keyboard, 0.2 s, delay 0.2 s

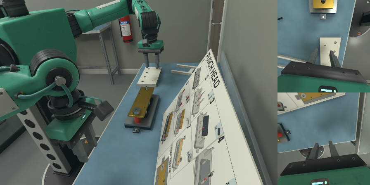R -166 322 273, -1 100 0, -27 -1 -96, 35. L 22 350 779, -1 100 1, -90 -1 43, 42. Base. Camera 454, -7 54 84, 99 13 0

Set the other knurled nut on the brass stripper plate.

L> d9 f6 w35 q19
